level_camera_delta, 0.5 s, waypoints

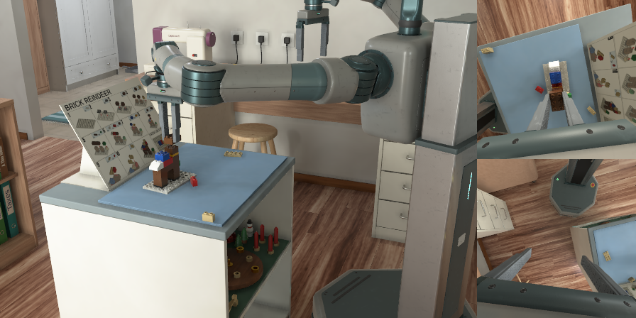R 269 355 1971, 0 100 0, -72 0 -70, 128. L -219 527 1555, 0 100 0, -87 0 49, 30. Camera 685, -1 36 93, 100 2 0

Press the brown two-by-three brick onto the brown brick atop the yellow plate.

R500500499500500500500 L498508505500500500471
